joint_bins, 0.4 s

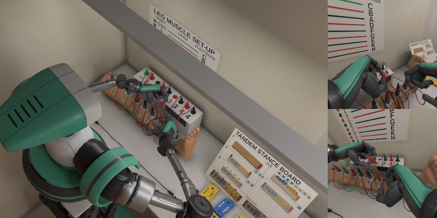R joints 53 57 -87 119 17 -29 110, 417 -23 1013, 0 71 -70, 100 0 0, 12, tips 17 28 106, 18 66 108, 6 44 74, -10 41 66, -21 39 59. L joints 18 31 -29 101 65 -38 11, 502 31 1044, 5 -70 -71, -91 26 -32, 1, tips 18 -34 108, 19 -54 110, 7 -45 63, -10 -42 56, -22 -42 51. Torso joints 417. Base. Camera -264 -632 2420, 44 38 -81, 71 -70 6

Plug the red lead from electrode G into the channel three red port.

128 128 128 128 128 128 128 32 128 128 128 128 128 128 128 128 128 128 128 128 128 128 128 94 132 122 142 162 153 78 0 128 128 128 128 128 128 128 128 128 128 128 128 128 128 128 128 128 128 128
